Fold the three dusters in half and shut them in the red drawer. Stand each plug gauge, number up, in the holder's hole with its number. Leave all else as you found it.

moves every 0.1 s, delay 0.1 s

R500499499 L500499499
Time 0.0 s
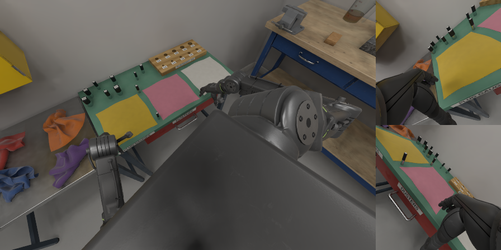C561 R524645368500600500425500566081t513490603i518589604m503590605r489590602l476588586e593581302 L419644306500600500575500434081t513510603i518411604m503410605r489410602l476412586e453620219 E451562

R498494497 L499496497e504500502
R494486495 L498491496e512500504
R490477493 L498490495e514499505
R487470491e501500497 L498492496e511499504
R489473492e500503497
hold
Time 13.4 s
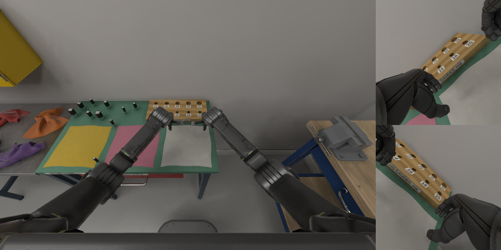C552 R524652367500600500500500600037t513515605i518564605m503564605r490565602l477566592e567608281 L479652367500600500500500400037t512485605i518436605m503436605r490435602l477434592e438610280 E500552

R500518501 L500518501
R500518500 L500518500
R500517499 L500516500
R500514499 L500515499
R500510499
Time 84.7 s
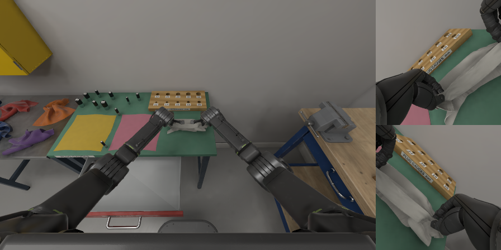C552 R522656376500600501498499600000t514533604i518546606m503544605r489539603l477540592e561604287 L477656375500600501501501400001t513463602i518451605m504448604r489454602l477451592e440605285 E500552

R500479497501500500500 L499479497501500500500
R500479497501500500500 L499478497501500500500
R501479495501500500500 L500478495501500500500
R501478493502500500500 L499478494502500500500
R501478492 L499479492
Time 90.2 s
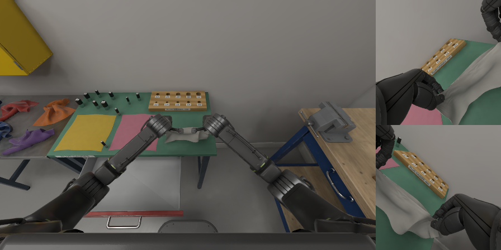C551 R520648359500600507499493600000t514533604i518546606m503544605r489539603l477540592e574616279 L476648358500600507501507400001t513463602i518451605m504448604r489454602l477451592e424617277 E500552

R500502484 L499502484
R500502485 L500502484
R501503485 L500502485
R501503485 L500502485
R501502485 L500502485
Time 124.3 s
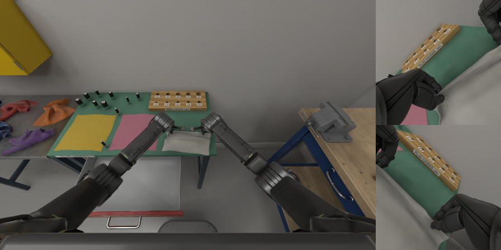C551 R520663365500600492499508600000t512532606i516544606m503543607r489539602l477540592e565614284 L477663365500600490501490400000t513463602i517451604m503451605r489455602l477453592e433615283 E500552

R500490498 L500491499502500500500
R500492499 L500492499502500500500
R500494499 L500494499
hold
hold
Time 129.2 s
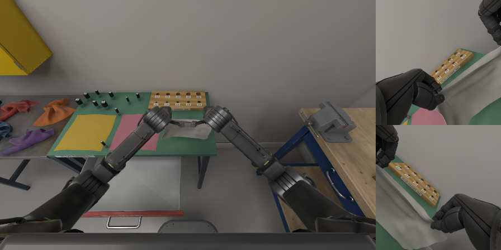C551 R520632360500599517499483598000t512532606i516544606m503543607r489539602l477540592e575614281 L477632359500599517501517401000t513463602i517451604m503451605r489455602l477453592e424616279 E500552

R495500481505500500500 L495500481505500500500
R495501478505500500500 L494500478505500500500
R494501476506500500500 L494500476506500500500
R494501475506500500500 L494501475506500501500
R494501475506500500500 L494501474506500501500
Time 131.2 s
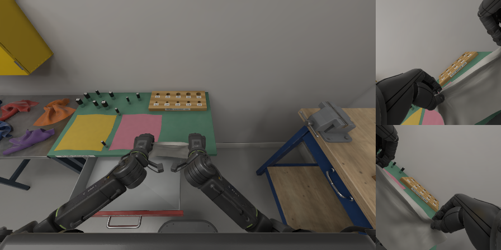C551 R504635331500591542499458591000t512532606i516544606m503543607r489539602l477540592e561630248 L461634330500591542501542409000t513463602i517451604m503451605r489455602l477453592e399615245 E500552

R466505494 L466505494
R466505494 L466505494
R466505494e469500497 L466505494
R466505493 L466505494
R467506494e475498503 L467506494
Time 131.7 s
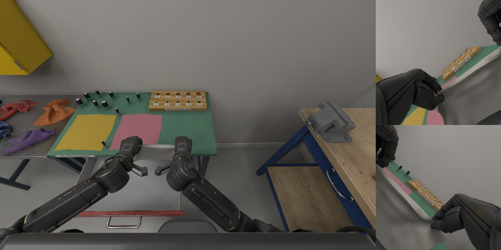C551 R490637328500591542499458591000t512532606i516544606m503543607r489539602l477540592e550631248 L447637328500590543501543410000t513463602i517451604m503451605r489455602l477453592e388604240 E500552

R469507494e483497512 L469508494499500501500
R473510496e491496519 L473512495
R478515497498500501500e495496521 L478515497498500501500
R484520499497500501500e497496518 L484520499496500500500
R490524501495500501500e499497516 L490524500495500500500
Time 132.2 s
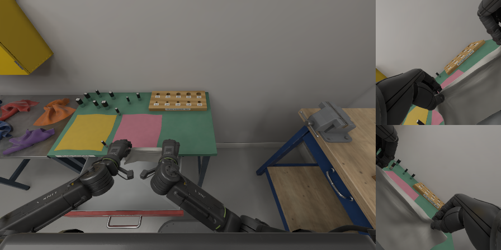C551 R478640327500591542499458591000t512532606i516544606m503543607r489539602l477540592e544630252 L435641326500591542501542409000t513463602i517451604m503451605r489455602l477453592e382595236 E500552

R495527502494500500500e500498512 L494528502494500500500
R497529503493499500500 L497530502494500500500
R499531503493499500500 L499530503493500500500
R500531503493500500500e501498508 L500530502493500500500
R500530502494500500500e501498508 L500529502494500500500
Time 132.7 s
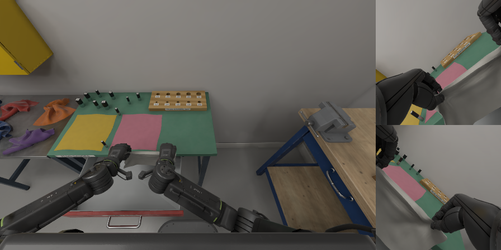C551 R475651327500594535499465594000t512532606i516544606m503543607r489539602l477540592e543629256 L432651327500594535501535406000t513463602i517451604m503451605r489455602l477453592e383597236 E500552

R500529501494500500500 L500529501494500501500
R501529500495500500500 L500528501495500501500
R501527499495500500500 L501527499496500500500
R501524495 L501524494496500500500
R501520490497500500500 L501520490497500500500
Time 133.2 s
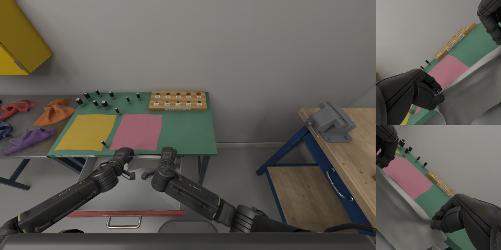C551 R475662328500596528499472596000t512532606i516544606m503543607r489539602l477540592e543628258 L432662327500596528501528404000t513463602i517451604m503451605r489455602l477453592e386602238 E500552

R501516484497500501500 L501516484497500500500
R501512480497500501500 L501512480497500500500
R501510478497500500500 L501510478497500500500e497496492
R501509479497500500500 L501508479497500500500
R501509479497500500500 L501508479497500500500
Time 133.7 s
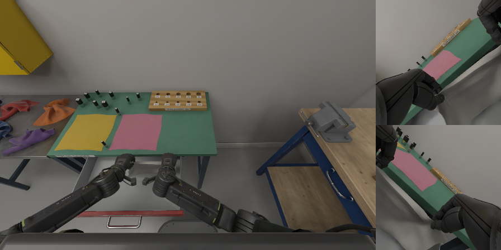C551 R475669323499597524499476597000t512532606i516544606m503543607r489539602l477540592e544629254 L432669322500597524501524403000t513463602i517451604m503451605r489455602l477453592e387603235 E500552

R501508481497500500500 L501507481
R501505485 L501505485498500500500
L501503491
hold
hold
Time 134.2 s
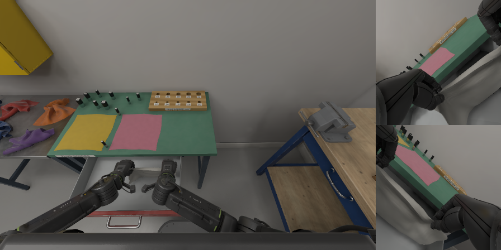C551 R475671316500598521499479598000t512532606i516544606m503543607r489539602l477540592e544630251 L432671316500598521501521402000t513463602i517451604m503451605r489455602l477453592e386602233 E500552

hold
hold
hold
hold
hold
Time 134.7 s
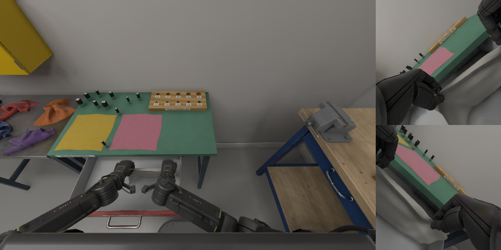C551 R475672316500598521499479598000t512532606i516544606m503543607r489539602l477540592e544630250 L432672316500598521501521402000t513463602i517451604m503451605r489455602l477453592e386602233 E500552

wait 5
R501500499501500500500 L500499499502502500500
L500498499503504500500
R501500499502500500500 L500498500505506499500
R501499499502500500500 L500497500506507499500
R501499499503500500500 L500497500507508498500
R501499499503500500500 L500497500508509498500
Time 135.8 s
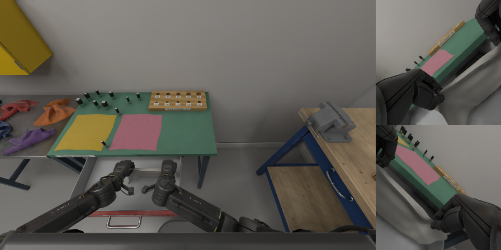C551 R475672316500598522499478598000t512532606i516544606m503543607r489539602l477540592e544630250 L432671316502597524497524403000t513463602i517451604m503451605r489455602l477453592e386601232 E500552

R501500499503500500500 L501497499508510498500
R501500499503500500500 L501497500508510498500
R501500499503500500500 L500497500508510498500
R501499499503500500500 L500497500509511498500
R501499498503500500500 L500497500509511498500
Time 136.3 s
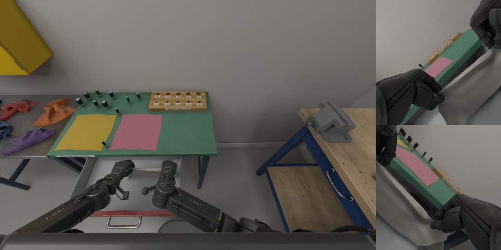C551 R475672316500597525499475597000t512532606i516544606m503543607r489539602l477540592e545630250 L432670317507594533487533407000t513463602i517451604m503451605r489455602l477453592e386600228 E500552

R500499498503500501500 L500498499509511498500
R500500498503500501500 L500498499509511498500
R500500499503500501500 L500498500509511498500
R501500499503500500500 L500497500509510498500
R501499499503500500500 L499498500508510498500
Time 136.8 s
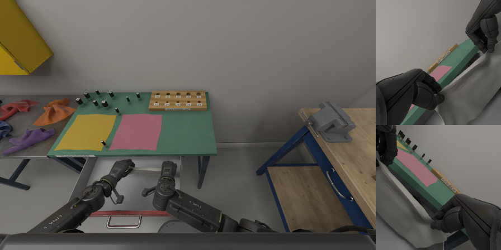C551 R475672316499596529499471596000t512532606i516544606m503543607r489539602l477540592e545630249 L432669318516589543474546415000t513463602i517451604m503451605r489455602l477453592e392605220 E500552

R501499499503500500500 L499498499507509498500e532521482
R501499499503500500500 L499498500507508499500
R501500499503500500500 L499498500506507499500
L500498500506507499500
hold
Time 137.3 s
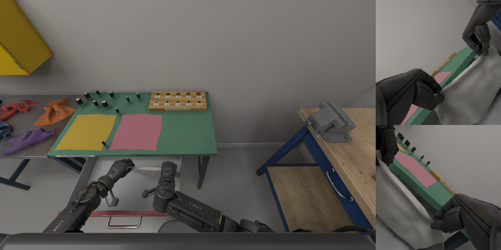C551 R475672316500594533499467594000t512532606i516544606m503543607r489539602l477540592e545630249 L432668318523584549465554424000t513463602i517451604m503451605r489455602l477453592e402612214 E500552

R501499499501500500500
hold
hold
hold
hold
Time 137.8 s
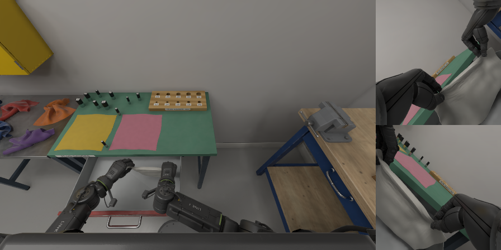C551 R475672316500594534499466594000t512532606i516544606m503543607r489539602l477540592e545630249 L431668318526582551462557427000t513463602i517451604m503451605r489455602l477453592e405614213 E500552

R501500500
hold
hold
L501499499
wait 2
R501501497 L501502497
R501502494 L502505496
R501504491 L502508494499499500500
R501505490 L502509493
R501506490 L501510492499499501500
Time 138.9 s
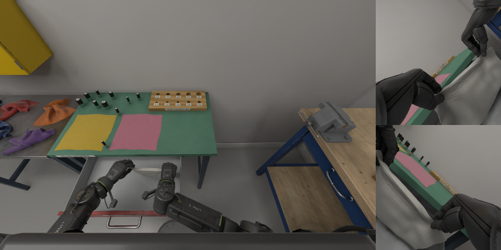C551 R475672315500594534499466594000t512532606i516544606m503543607r489539602l477540592e546630248 L432669318526582551462557427000t513463602i517451604m503451605r489455602l477453592e407615213 E500552

R501506489 L501511492499499501500
R501506489 L501511491499498501500
R501507488 L501511491498498501500
R501508488 L501511490497497501500
R501508488499500500500 L501511489496496502500
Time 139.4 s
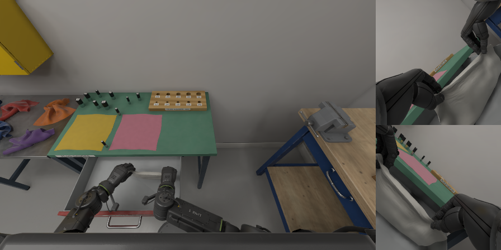C551 R475675311500594534499466594000t512532606i516544606m503543607r489539602l477540592e546631246 L432673315525583550464556425000t513463602i517451604m503451605r489455602l477453592e410616211 E500552

R501509488498500500500 L501511488495495502500
R501509488497500500500 L501510488494494503500
R501510487497500500500 L502510487493493503500
R501510487497500500500 L502510486492492503500
R501510488497500500500 L502510486491492503500
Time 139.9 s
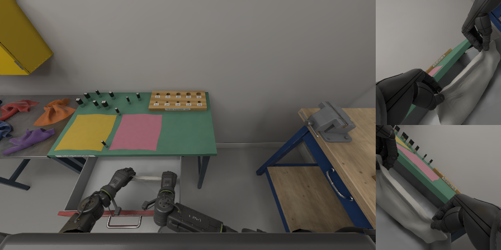C551 R475678307500595532499468595000t512532606i516544606m503543607r489539602l477540592e546631244 L432678311519587546467550420000t513463602i517451604m503451605r489455602l477453592e409614209 E500552

R501510488497500500500 L502509486491491503500
R500511489497500500500 L502509486491492503500
R500512489497500500500 L502510486492492503500
R501512489497500500500 L501510487492492503500e477487514
R501512490 L501511487493492503500e482490513
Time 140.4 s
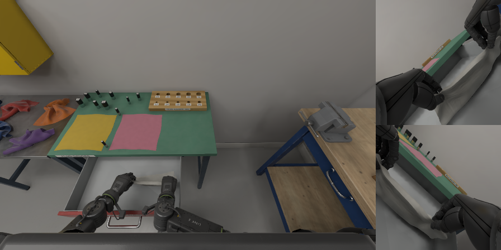C551 R475682303500596528499472596000t512532606i516544606m503543607r489539602l477540592e546631242 L432682305512592537475539411000t513463602i517451604m503451605r489455602l477453592e400609211 E500552

R501512490497500500500 L501511488493492502500e487493511
R501512491 L501512489494493502500e494497507
R501512492497500500500 L501512489494493501500
R501511492 L501513489494494501500
R501511493497500500500 L502512490495494501500
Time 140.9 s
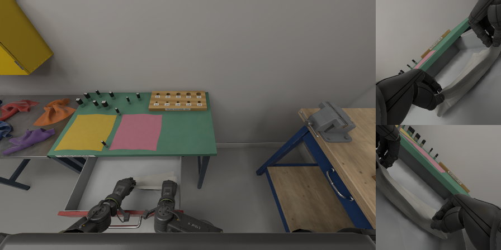C551 R475687299500597526499474597000t512532606i516544606m503543607r489539602l477540592e545631240 L432686301506595530482531407000t513463602i517451604m503451605r489455602l477453592e396607214 E500552

R501511493 L502511491495494501500
R501510493498500501500 L502510492496494501500
R501510494498500501500 L501510493496495501500
R501509494 L501510493496495501500
R501508495498500500500 L501509494496496501500
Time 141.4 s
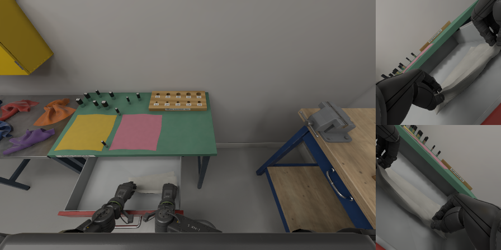C551 R475691297500597523499477597000t512532606i516544606m503543607r489539602l477540592e544631239 L432691298503597525490525404000t513463602i517451604m503451605r489455602l477453592e397608215 E500552

R501506496 L501506495
L501503497498498500500
hold
hold
hold
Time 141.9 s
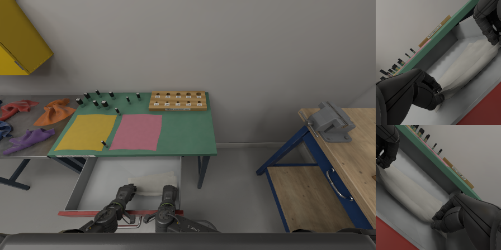C551 R475694295500598521499479598000t512532606i516544606m503543607r489539602l477540592e544631239 L432694296501598521494521402000t513463602i517451604m503451605r489455602l477453592e398609215 E500552

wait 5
Rt502518493i500490496m501495497r500501500l499501500 Lt501493497r500499500l500499500
Rt501508496i501498498m500502498r500507501l498507500 Lt500501500i500501500m500498500r500496500l499496500
R501500500t500496499i501507500m500510499r499513500l499512500 Lt500510502i500496501m500495501r500492500l500495500
Rt500492499i501510499m500511499r500513500l500517501 Lt500512502i501494501m500494501r500491500l500494500
Rt500490500i500510500m500509500r501510500l501510500 Lt500511502l500494500
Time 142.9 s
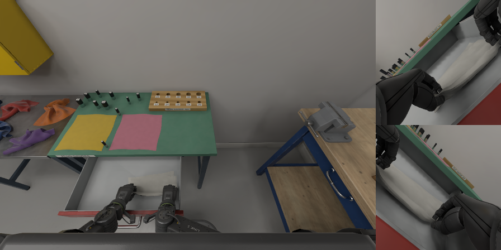C552 R479688293500598521500479598003t513532604i517547605m503548605r489547602l476548592e547625236 L436688294502598520494521402006t513468603i517450605m503448605r489449602l477449592e401603213 E500552

Rt500494500i500506500m500504500r501505500l501505499 Lm500498500l500495500
Ri500502500l501501499 Lt500502500
hold
Rl500501500
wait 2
R501491499499500500500 L501492499
R501483499 L501484499499499500500
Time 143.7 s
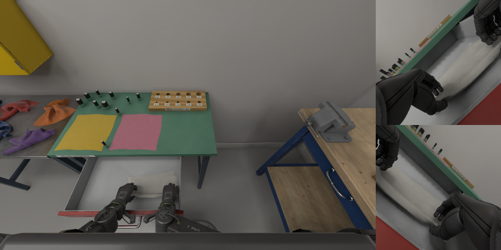C551 R475694295500598521499479598018t513524604i518555605m503555605r490555602l477557592e544631239 L432694296501598520494521402018t513476604i518445606m503445605r489445602l477443592e398609215 E500552

R501476499498500500500 L501476498498499500500
R502472499498500500500t500497500i500503500m500503500r500504500l500503500 L501472498497498501500t500503500i500497500m500497500r500497500l500497500
R503470501t500491500i500509500m500509500r500509500l500509500 L503470500498498501500t500509500i500492500m500492500r500492500l500491500e480482508
R505468503500500500500t500486500i500514500m500514500r500514500l501511500 L504468502500498500500t500514500i500487500m500487500r501488500l500488500
R507468506501500500500t500486500i500514500m500514500r500514500l500514500 L506467505502498500500t500515500i500486500m500486500r501487500l500486500
